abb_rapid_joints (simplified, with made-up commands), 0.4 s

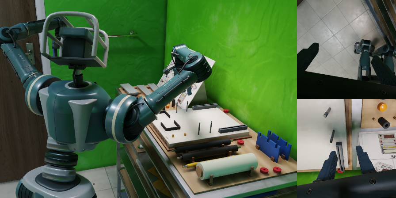R joints 135 36 -125 88 -68 85 -108, 520 -245 133, 18 -15 -97, 51 86 -4, 40. L joints 2 133 11 94 134 -97 11, 357 412 218, 0 0 -100, 0 -100 0, 110. Torso joints 246. Base. Camera -768 -771 640, 80 46 -37, 51 -86 3
T_ROB_R: MoveAbsJ [135.2,35.5,-125.0,88.2,-68.1,85.0,-107.9], v10, fine, tool0;
T_ROB_R: g_MoveTo 39.8;
T_ROB_L: MoveAbsJ [1.9,133.1,10.9,94.3,134.4,-96.7,10.7], v10, fine, tool0;
T_ROB_L: g_MoveTo 110.0;
Set_torso [246.0];
Set_base [0.0,0.0,0.0];

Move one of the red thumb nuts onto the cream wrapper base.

T_ROB_R: MoveAbsJ [126.7,39.0,-124.4,75.3,-76.0,82.5,-115.2], v300, fine, tool0;
T_ROB_L: MoveAbsJ [1.9,133.2,10.9,94.2,134.4,-96.8,10.6], v10, fine, tool0;
